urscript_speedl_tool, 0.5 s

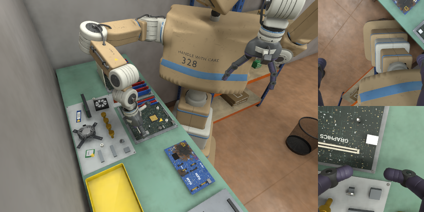R -66 663 495, 16 98 7, 60 -4 -80, 39, tips 0 -32 133, 0 24 131. L 307 367 490, 0 100 0, -96 0 29, 126, tips 0 75 146, 0 -74 147. Base. Camera 719, 2 71 71, 100 -3 0

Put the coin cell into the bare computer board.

speedl(in_tool([-0.042, -0.021, 0.002, -0.02, 0.19, 0.30]), a=5) # right
rq_move(194) # right
set_thumb([0.000, 0.003, 0.002]) # right
set_index([0.000, -0.007, -0.002]) # right
speedl(in_tool([0.000, 0.000, 0.000, 0.00, 0.00, 0.00]), a=5) # left
rq_move(0) # left
set_thumb([0.000, 0.000, 0.000]) # left
set_index([0.000, 0.000, 0.000]) # left
set_base([0.000, 0.000, 0.000])
